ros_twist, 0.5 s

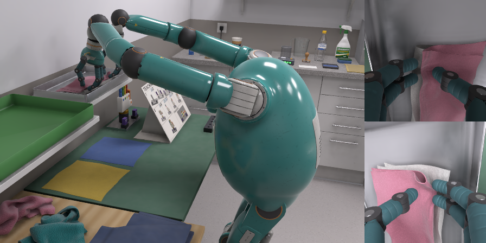R 644 -79 369, 27 0 -96, -96 -2 -27, 18, tips 0 -19 146, 12 17 147, -12 17 147. L 635 105 366, 26 0 -97, 97 2 26, 18, tips 0 18 146, 12 -17 147, -12 -17 147. Base. Camera -131 1350 776, 27 -89 -36, -95 -31 3

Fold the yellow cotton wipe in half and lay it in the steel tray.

right_twist: {linear: {x: -0.002, y: 0.000, z: 0.022}, angular: {x: 0.00, y: -0.03, z: 0.00}}
right_gripper: {position: 0.031}
right_thumb: {thumb_x: 0.000, thumb_y: -0.011, thumb_z: 0.000}
right_index: {index_x: 0.000, index_y: 0.011, index_z: 0.000}
right_middle: {middle_x: 0.000, middle_y: 0.012, middle_z: 0.000}
left_twist: {linear: {x: -0.002, y: -0.001, z: 0.021}, angular: {x: 0.00, y: -0.02, z: 0.00}}
left_gripper: {position: 0.032}
left_thumb: {thumb_x: 0.000, thumb_y: 0.015, thumb_z: 0.000}
left_index: {index_x: 0.000, index_y: -0.010, index_z: 0.000}
left_middle: {middle_x: 0.000, middle_y: -0.014, middle_z: 0.000}
cmd_vel: {linear: {x: 0.000, y: 0.000}, angular: {z: 0.000}}
